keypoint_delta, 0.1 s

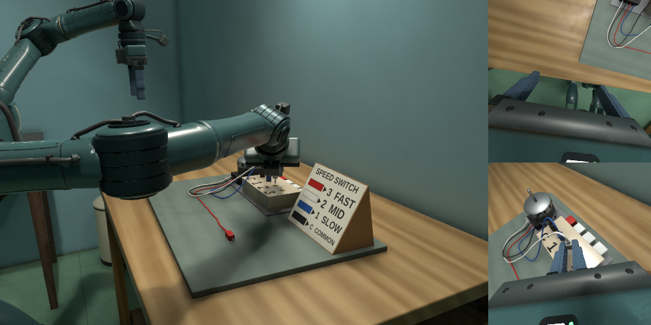R 63 263 865, 11 64 76, 99 0 -14, 11. L -285 98 1065, 0 100 0, 38 0 -93, 110. Base. Camera 354, -1 27 96, 100 3 0

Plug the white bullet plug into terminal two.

R500505500511500499490500502 B500500500
